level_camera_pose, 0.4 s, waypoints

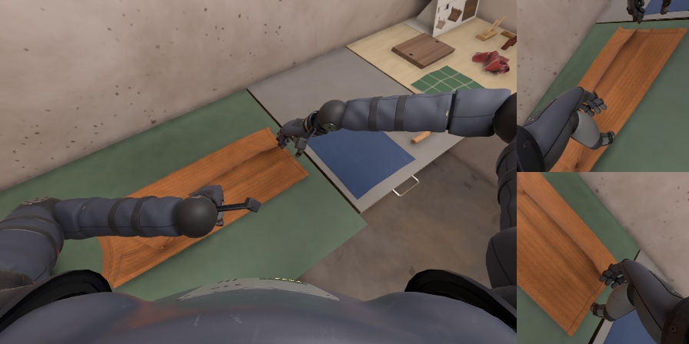R 107 580 419, 7 100 -6, -73 9 67, 45, tips 15 17 125, 21 77 125, 4 77 125, -13 77 122, -27 79 109. L -107 569 196, 2 99 -13, 17 -14 -98, 46, tips 15 -16 125, 21 -77 126, 4 -77 125, -13 -78 121, -28 -79 109. Base. Head 0 60. Camera 1491, 0 87 50, 100 0 0
R527645355507600494427509567045t500500500i500500500m500500500r500500500l500500500 L473642299502599487517486402046t500500500i500500500m500500500r500500500l500500500 B500500500 E500500

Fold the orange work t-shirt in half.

R530646349506600498405506531050t500497500i500503500m500503500r500503500l500503500 L476642331499600491480491402049t500502500i500498500m500498501r500498500l500497500
